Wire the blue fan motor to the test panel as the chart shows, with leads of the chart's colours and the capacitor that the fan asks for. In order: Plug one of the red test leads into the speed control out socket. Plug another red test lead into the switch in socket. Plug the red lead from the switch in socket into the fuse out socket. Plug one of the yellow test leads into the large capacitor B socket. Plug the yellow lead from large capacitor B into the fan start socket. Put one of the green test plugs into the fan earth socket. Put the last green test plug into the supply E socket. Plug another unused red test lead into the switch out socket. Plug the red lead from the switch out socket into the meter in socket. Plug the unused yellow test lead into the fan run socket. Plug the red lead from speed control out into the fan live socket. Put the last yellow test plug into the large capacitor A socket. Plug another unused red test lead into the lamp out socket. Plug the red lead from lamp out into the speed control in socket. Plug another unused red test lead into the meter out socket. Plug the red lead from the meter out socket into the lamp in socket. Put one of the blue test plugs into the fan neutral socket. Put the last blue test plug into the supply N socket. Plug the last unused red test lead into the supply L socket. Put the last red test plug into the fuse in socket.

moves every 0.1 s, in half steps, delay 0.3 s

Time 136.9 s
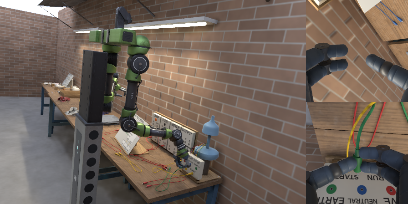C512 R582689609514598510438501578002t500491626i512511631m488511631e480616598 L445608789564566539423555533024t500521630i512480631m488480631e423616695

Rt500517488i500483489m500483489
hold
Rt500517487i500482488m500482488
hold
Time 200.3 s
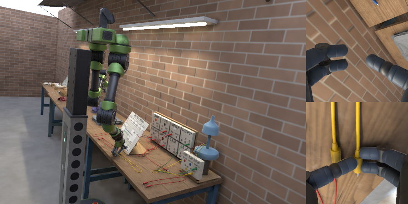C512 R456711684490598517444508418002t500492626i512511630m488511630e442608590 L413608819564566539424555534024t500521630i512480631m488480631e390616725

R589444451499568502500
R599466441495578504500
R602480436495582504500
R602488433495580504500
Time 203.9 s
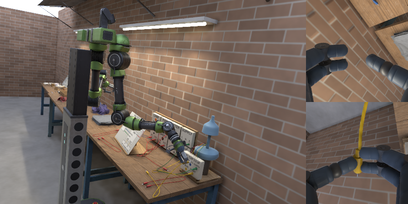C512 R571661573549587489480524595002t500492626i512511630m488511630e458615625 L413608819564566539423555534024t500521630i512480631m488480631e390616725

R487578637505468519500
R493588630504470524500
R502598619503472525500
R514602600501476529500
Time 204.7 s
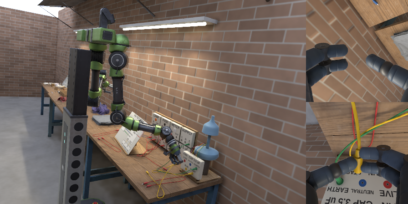C512 R569688616528596504447512584002t500492626i512511630m488511630e462615628 L413608819564566539424555534024t500521630i512480631m488480631e390616725

R527530528498494518500
R516514517500496512500
hold
hold
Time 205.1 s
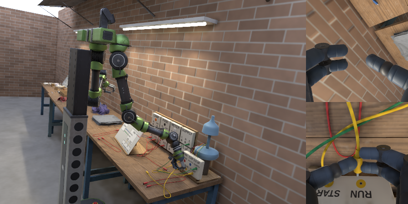C512 R575700625512599505440503580002t500492626i512511630m488511630e480610631 L413608819564566539424555534024t500521630i512480631m488480631e390616725

hold
hold
hold
R507500504502500497500
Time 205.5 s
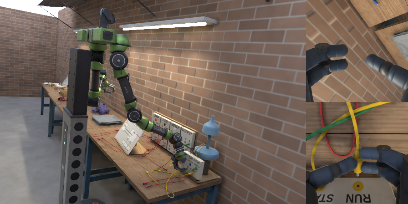C512 R576701627508600505439501579002t500492626i512511630m488511630e483609631 L413608819564566539424555534024t500521630i512480631m488480631e390616725

R514500511
R521500515503500495500
R523500516503500495500
R520500513
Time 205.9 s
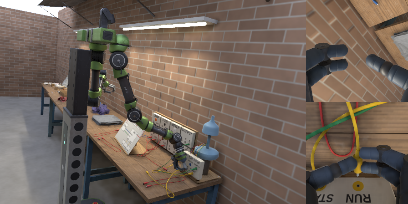C512 R577702627509599506439501579002t500492626i512511630m488511630e484609631 L413608819564566539424555534024t500521630i512480631m488480631e390616725

R517500510
R514498508
R512498507
R509498508
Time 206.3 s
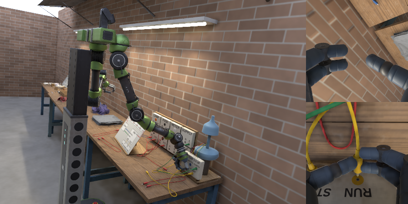C512 R581702630511599507439501579002t500492626i512511630m488511630e487607632 L413608819564566539424555534024t500521630i512480631m488480631e390616725

R511498509
R514498511501500498500
R520498513
R524498515502500497500
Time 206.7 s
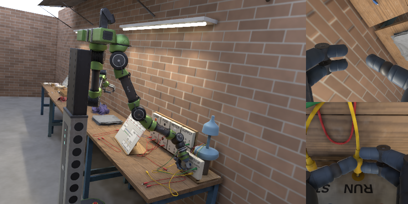C512 R583702631511599507439501579002t500492626i512511630m488511630e490606633 L413608819564566539424555534024t500521630i512480631m488480631e390616725

R526496516
R522496514
R519496511
hold
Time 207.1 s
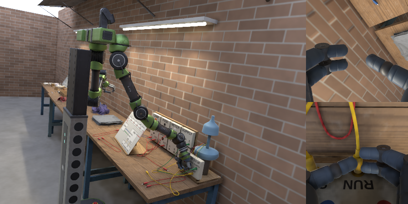C512 R585702632512599507439501579002t500492626i512511630m488511630e494603633 L413608819565566539424555534024t500521630i512480631m488480631e390616725

hold
hold
R507498504t500516488i500485490m500483490
R500498500t500505496i500494495m500493495
R498498499t500492502i500505499m500504499
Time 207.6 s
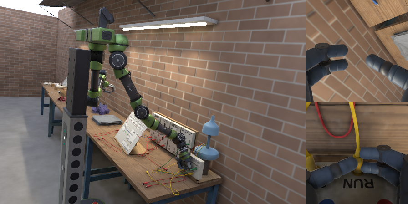C512 R585702632512599507439501579002t500492626i512511630m488511630e495603634 L413608819565566539424555534024t500521630i512480631m488480631e390616725

Rt500487503i500509500m500509500
Rt500486504i500509501m500510501
R496500495t500491503i500507501m500507501
R489494491t500497501i500502500
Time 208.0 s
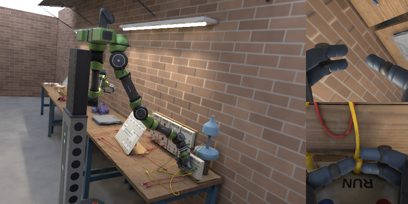C512 R585702633513599508439501579012t500486627i512515629m488514629e493604634 L413608819564566539423555534024t500521630i512480631m488480631e390616725

R483490490t500501500m500501500
R478482486i500499500m500499500
R476478485
R481482489
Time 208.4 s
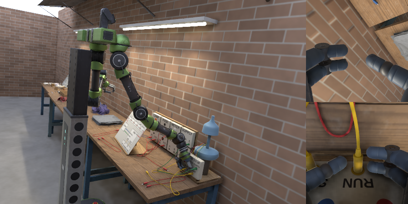C512 R585702632513599508439501579026t500478630i512521630m488521630e491605633 L413608819564566539424555534024t500521630i512480631m488480631e390616725

hold
hold
hold
hold
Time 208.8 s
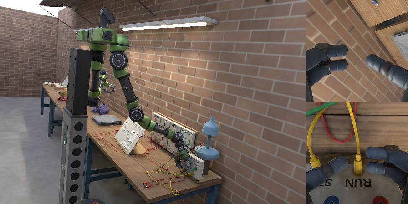C512 R582699630513599508439502579024t500479629i512520630m488520630e486608632 L413608819564566539424555534024t500521630i512480631m488480631e390616725

R492490498501500494500
R486480496503502488500
R475462494504506482500
R466444491507514476500
R461424483514530473500
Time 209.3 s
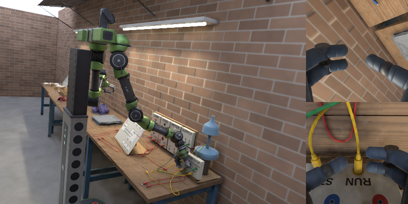C512 R581698630515599508439502579024t500479629i512520630m488520630e482609631 L413608819564566539424555534024t500521630i512480631m488480631e390616725

R461410476524550472500
R463410468535580477500
R460424462543604487500
R436460459545620499500
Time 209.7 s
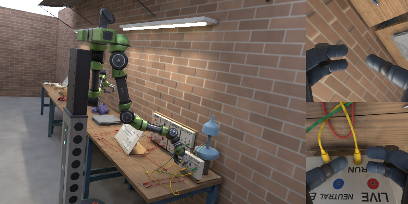C512 R576687628530595512451505587024t500479629i512520630m488520630e467614630 L413608819564566539424555534024t500521630i512480631m488480631e390616725

R412496460540622511500
R403520467530604516500
R414526476518580516500
R441520485509548512500
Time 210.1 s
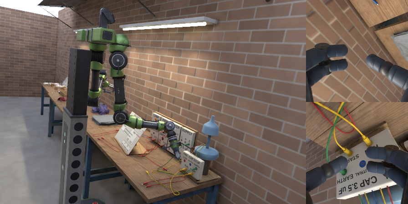C512 R567678622542590511511483598024t500479629i512520630m488520630e460615629 L413608819564566539424555534024t500521630i512480631m488480631e390616725

hold
hold
hold
hold
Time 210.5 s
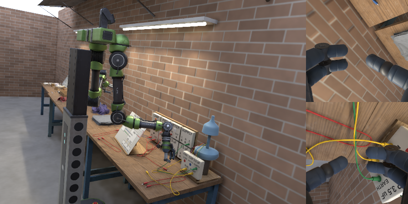C512 R556682618538592504545477586024t500479629i512520630m488520630e457616628 L413608819564566539424555534024t500521630i512480631m488480631e390616725

hold
B503503500
B510513500
B519525500
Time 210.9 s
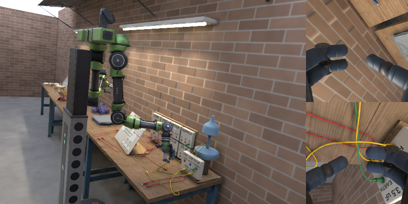C512 R556682618538593504546477586024t500479629i512520630m488520630e457615628 L413608819564566539424555534024t500521630i512480631m488480631e390616725

B525533499
B524531499
B517521500
hold
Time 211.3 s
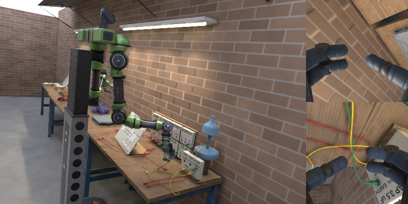C512 R556682628538592505546477586024t500479629i512520630m488520630e458615639 L414607828565566539424555534024t500521630i512480631m488480631e391616736

hold
hold
hold
hold
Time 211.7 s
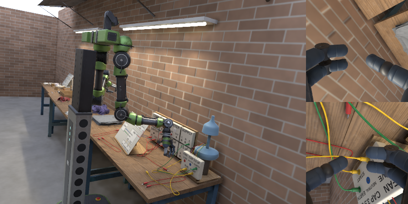C512 R558682638538593503546478586024t500479629i512520630m488520630e459616646 L415609839564566538424555534024t500521630i512480631m488480631e392616742

hold
hold
hold
hold
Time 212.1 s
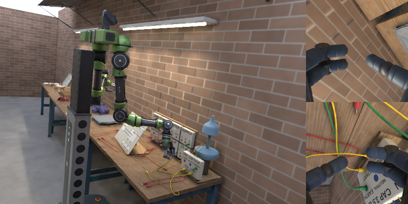C512 R557682635538593504546477586024t500479629i512520630m488520630e459615645 L415608835564566539424555534024t500521630i512480631m488480631e392616742

hold
hold
hold
hold
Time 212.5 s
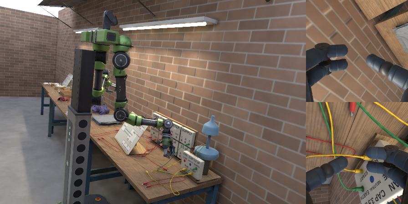C512 R557682636538593504546477586024t500479629i512520630m488520630e459615646 L415608837565566538424555534024t500521630i512480631m488480631e392616742

R501512494500506507500
R505528489502514513500 L497500501
R507548493501520522500
R509558505499520528500
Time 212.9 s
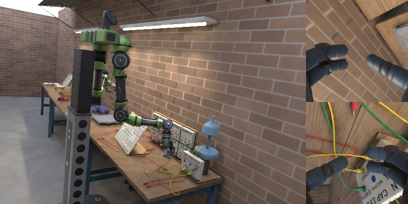C512 R558682635537593504547478586024t500479629i512520630m488520630e460615646 L415608837564566538424555534024t500521630i512480631m488480631e392616742

R511560523499514532500
R513556536497506531500
R510546537497500531500
R506538532498496529500
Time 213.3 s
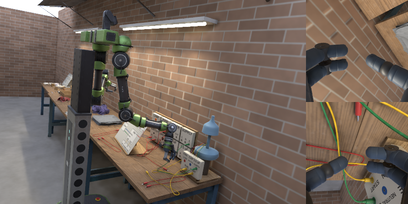C512 R559691636524597501558485580024t500479629i512520630m488520630e472613646 L415608836565566538424555534024t500521630i512480631m488480631e392616742

R502528520498496527500
R497518512499496521500
R497508505499498513500
hold
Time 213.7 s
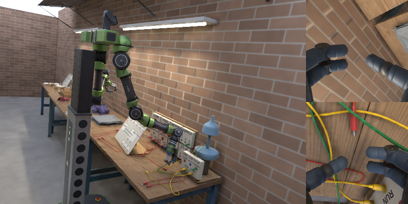C512 R560699641507600499559496581024t500479629i512520630m488520630e488608649 L415608837564566538424555534024t500521630i512480631m488480631e392616742

R498500499
hold
hold
hold
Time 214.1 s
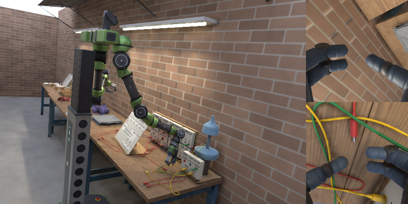C512 R560700642501600499558500581024t500479629i512520630m488520630e492606649 L415608836564566538424555534024t500521630i512480631m488480631e392616742

R489510503495506492500t500502499i500499500m500499500
R480524509489512487500t500508496i500495498m500494498
R471534513485516479500t500502500i500499500m500499500
R474536512485516479500t500507497i500494498m500494498
R480534509489512484500t500498502i500499501m500500501
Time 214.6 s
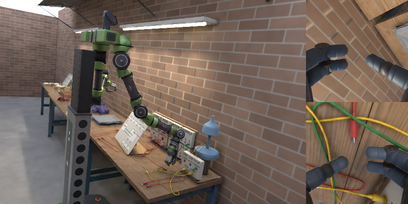C512 R559702642504600497561500580020t500481628i512519630m488518630e491606650 L415608836564566538424555534024t500521630i512480631m488480631e392616742

R490532505t500503499i500497499m500497499
R495528501t500497502i500501501m500502501
R498526499i500501501
R498520499
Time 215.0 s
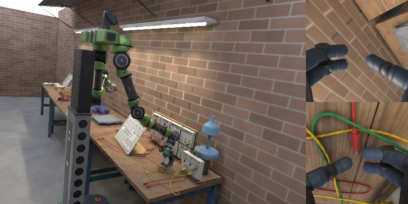C512 R556707644513599489566500575014t500484628i512516629m488515630e487608651 L415608837564566538424555534024t500521630i512480631m488480631e392616742

R497514501
R492508505
R487504511
R479502515
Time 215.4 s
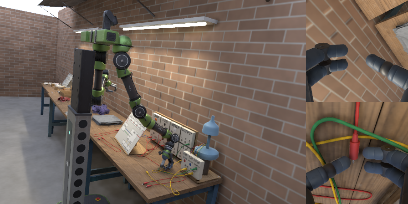C512 R556711644513598489567500575017t500483629i512516630m488517630e490607652 L415608836564566538424555534024t500521630i512480631m488480631e392616742

R478500517
R478498517
R482498515
R489500507
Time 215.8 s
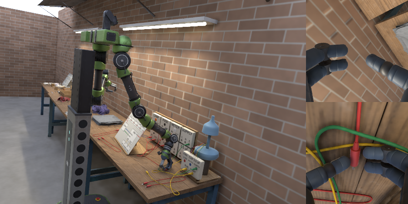C512 R553712646513598489567500575017t500482629i512516630m488517630e488608652 L415608836564566538424555534024t500521630i512480631m488480631e392616742

R497500501
R503504495
R504506493
hold
